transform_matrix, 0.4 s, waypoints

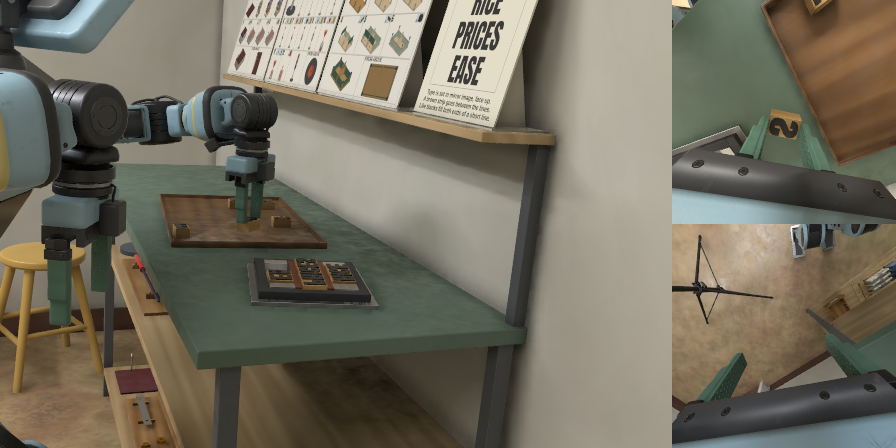R 380 -305 118, 0 0 -100, 0 100 0, 110. L 466 368 81, 0 1 -100, 40 92 1, 41. Base. Camera 686 -1119 410, -3 98 -22, 100 5 8
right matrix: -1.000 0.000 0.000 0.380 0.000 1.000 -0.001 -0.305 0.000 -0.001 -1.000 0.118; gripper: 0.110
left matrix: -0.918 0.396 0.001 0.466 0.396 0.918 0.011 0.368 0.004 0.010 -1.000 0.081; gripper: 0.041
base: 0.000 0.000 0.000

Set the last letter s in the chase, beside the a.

right matrix: -1.000 0.000 0.000 0.380 0.000 1.000 0.000 -0.305 0.000 0.000 -1.000 0.118
left matrix: -0.515 0.857 0.007 0.519 0.857 0.515 0.000 0.254 -0.003 0.006 -1.000 0.080; gripper: 0.031
